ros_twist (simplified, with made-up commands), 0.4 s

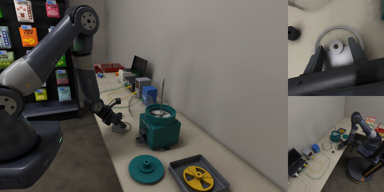R 409 298 26, 52 44 -73, 64 -77 0, 50. Camera 439 -480 518, 10 92 -39, 99 -9 5

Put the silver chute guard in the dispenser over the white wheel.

twist: {linear: {x: 0.006, y: 0.005, z: -0.010}, angular: {x: 0.00, y: 0.00, z: 0.00}}
gripper: {position: 0.050}
